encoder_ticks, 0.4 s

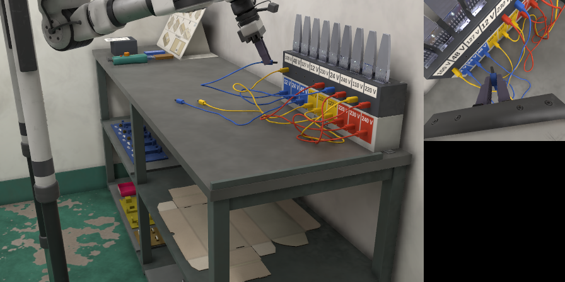R joints 53 106 -91 106 80 -85 93, 798 -53 172, 34 -26 -90, -62 -79 0, 13. Torso joints 620. Base. Camera 22 -1338 489, 39 85 -36, 91 -42 -1
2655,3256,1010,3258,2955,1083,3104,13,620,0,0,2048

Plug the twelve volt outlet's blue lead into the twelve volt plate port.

2776,3170,1004,3187,2942,1264,2613,0,621,0,0,2048
